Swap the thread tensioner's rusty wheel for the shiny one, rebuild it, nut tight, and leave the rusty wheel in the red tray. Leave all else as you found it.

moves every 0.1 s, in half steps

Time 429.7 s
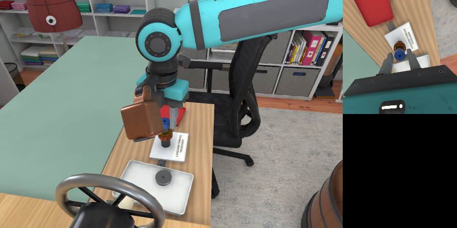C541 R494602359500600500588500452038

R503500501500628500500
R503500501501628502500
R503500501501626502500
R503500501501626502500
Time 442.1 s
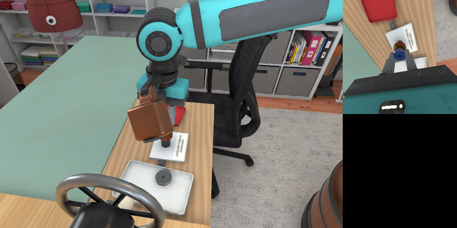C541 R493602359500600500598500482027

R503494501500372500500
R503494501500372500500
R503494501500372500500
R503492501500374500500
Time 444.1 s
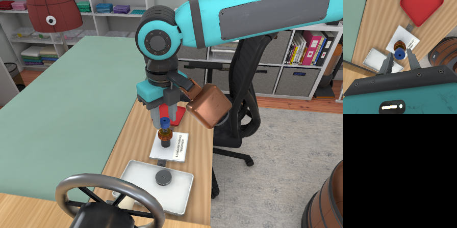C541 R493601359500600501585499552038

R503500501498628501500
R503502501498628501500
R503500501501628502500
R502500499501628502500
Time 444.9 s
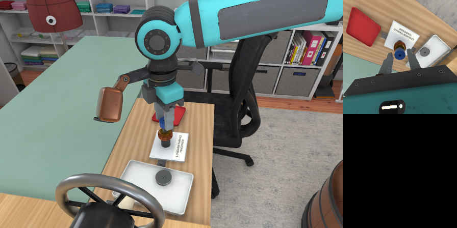C541 R493601359501600499552499414038

R504500500503628501500
R503500501500628500500
R503502501500626500500
R503502501500626500500
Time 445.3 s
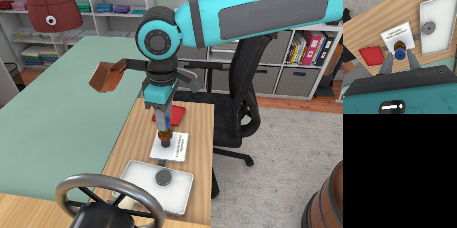C541 R493601359500600499461500408038

R502500499503626501500
R502500499503628501500
R502500499500628500500
R503500501500628500500
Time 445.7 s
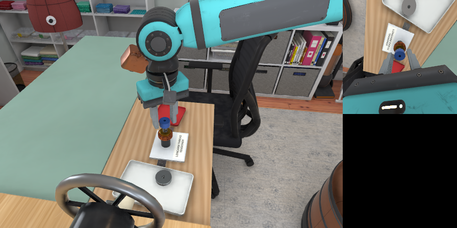C541 R493601359500600500409500458038

R503500501500626500500
R503500501502626499500
R503500501500628500500
R503500501500628500500
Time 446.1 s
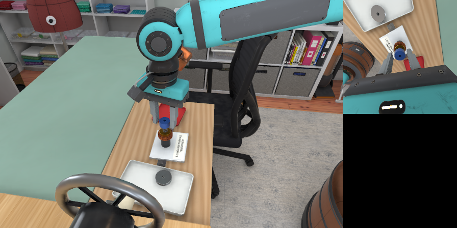C541 R493601359499600500413499548038

R503500501500628500500
R502500499499626498500
R502500499499618498500
R503500501499580498500
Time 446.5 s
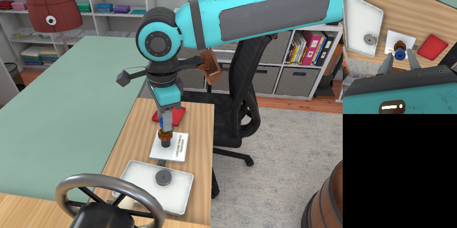C541 R493601359500600500473500596038

R503500501500538500500
hold
hold
hold
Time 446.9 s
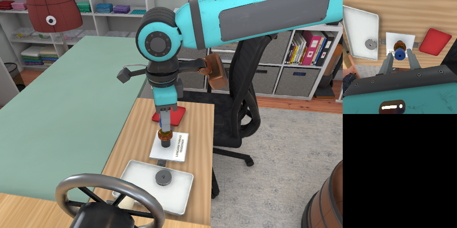C541 R493601359500600500482500598038

R503500501500498500462
hold
hold
hold
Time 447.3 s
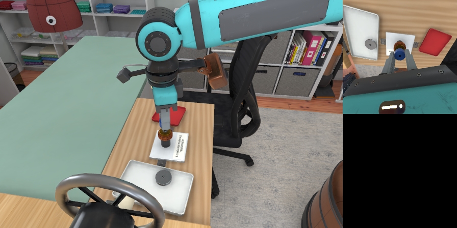C541 R493601359500600500481500598027

R503500501500476500500
R503500501500432500500
R503500501500392500500
R503500501500376500500
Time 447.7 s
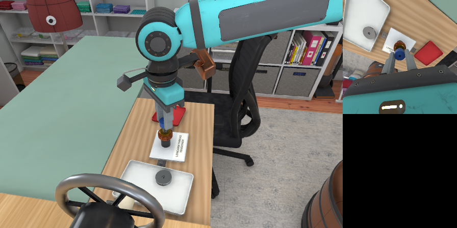C541 R493601359500600500447500585027

R503498501500374500500
R502498499500374500500
R502498499500372500500
R502498499500372500500
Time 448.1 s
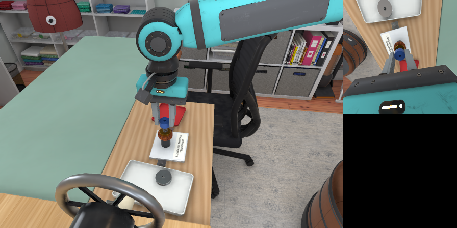C541 R493601359500600500402500518027

R503498501500372500500
R503498501500374500500
R503498501500374500500
R503496501500372500500
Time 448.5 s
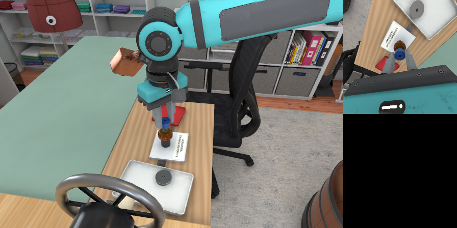C541 R493601359500600500428500431027

R503496501500372500500
R503496501500372500500
R503496501500374500500
R503496501500374500500
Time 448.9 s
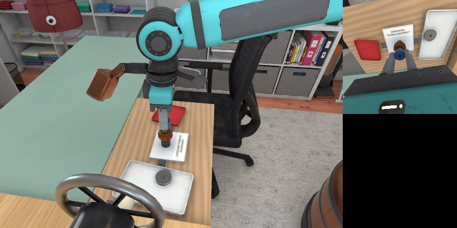C541 R493601359500600500503500400027

R503496501500372500500
R502496499500372500500
R502494499500372500500
R503494501500374500500
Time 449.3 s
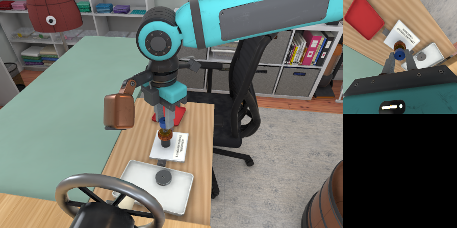C541 R493601359500600500577500436027

R503494501500374500500
R503494501500372500500
R503494501500372500500
R503494501500372500500
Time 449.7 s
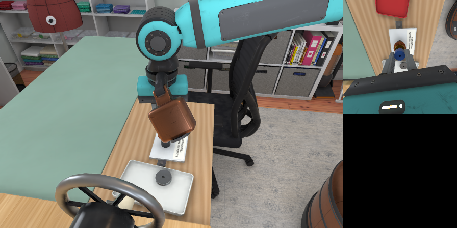C541 R493601359500600500599500514027

R503494501500374500500
R503494501500374500500
R502492499500372500500
R502492499500372500500
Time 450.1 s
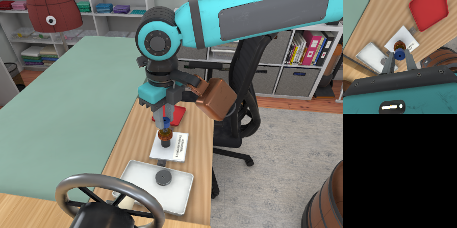C541 R493601359500600500556500583027

R502492499500398500500
R503492501500442500500
hold
hold
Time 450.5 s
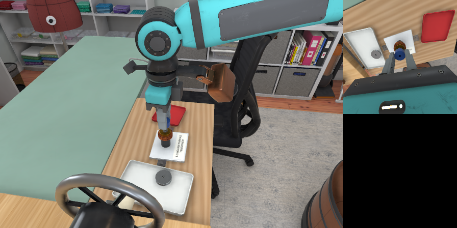C541 R493601359500600500523500597027

hold
R503492501500500500510
hold
hold
hold
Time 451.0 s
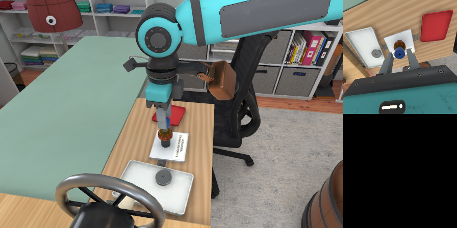C541 R494600359500600500523500597037

R502504499500508500500
R502502499500548500500
R502502499500590500500
R503502501500618500500
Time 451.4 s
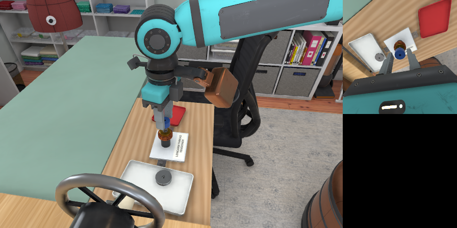C541 R493600359501600500549499587037

R503502501501626502500
R503500501501628502500
R503500501498628501500
R503500501498628501500
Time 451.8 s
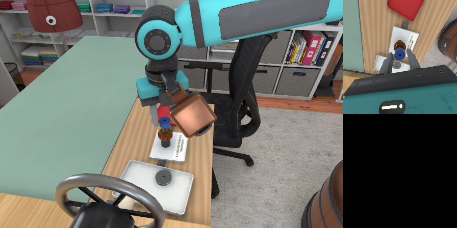C541 R493600359501600500597499523037

R503500501498628501500
R503500501501628502500
R503500501501626502500
R503502501501626502500
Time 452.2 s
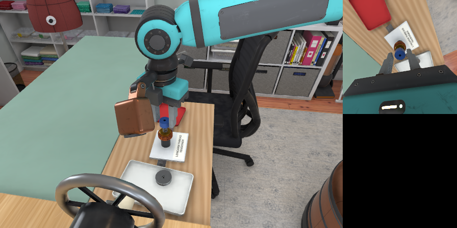C541 R493600359501600500587500451037

R502500499500628500500
R503500501500628500500
R503500501501628502500
R504500500501626502500
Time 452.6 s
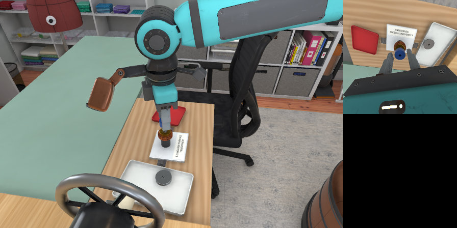C541 R493601359501600500512500401037

R504500498501626502500
R502502499500626500500
R503502501500628500500
R503500501500628500500
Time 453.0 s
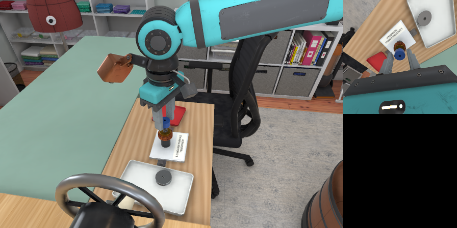C541 R493601359500600499435500424037

R503500501502628499500
R503500501502626499500
R503502501502626499500
R503500501500626500500
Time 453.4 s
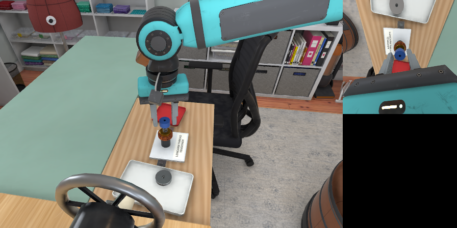C541 R494601359500600500401500487037

R502500499500628500500
R502500499500628500500
R502500499500628500500
R503500501499626498500
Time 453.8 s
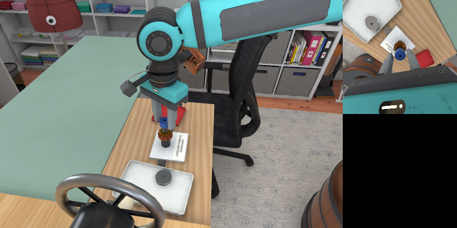C541 R494601359499600500432499573037

R503500501499620498500
R503500501499580498500
R503500501500538500500
hold
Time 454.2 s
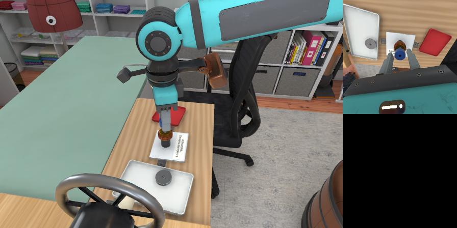C541 R494601359500600500482500598037

hold
hold
R502500499500498500463
hold
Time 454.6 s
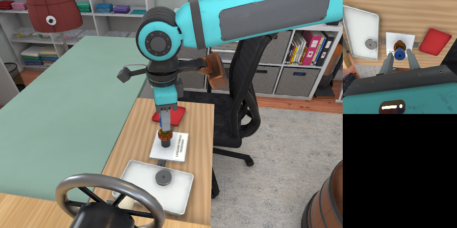C541 R494601359500600500482500598028

hold
hold
R503500501500476500500
R503500501500434500500
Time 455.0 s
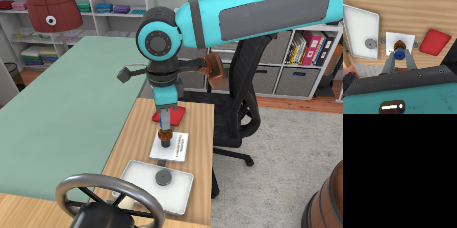C541 R494601359500600500478500597027

R503498501500398500500
R503498501500382500500
R502498499500378500500
R502496499500378500500
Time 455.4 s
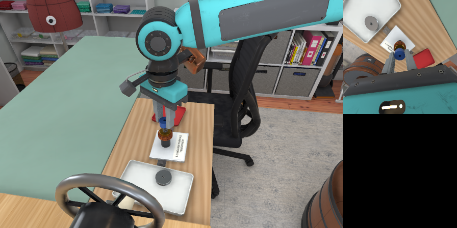C541 R494601359500600500425500567027

R502496499500378500500
R502496499500380500500
R502496499500380500500
R503498501498378501500
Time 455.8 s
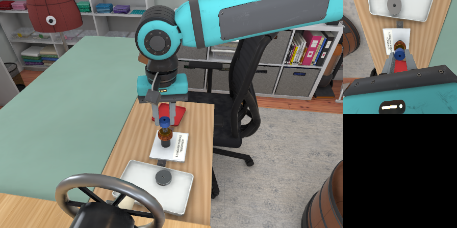C541 R493601359501600501401501483027

R503498501498378501500
R503498501498378501500
R503498501499380503500
R503498501498378501500
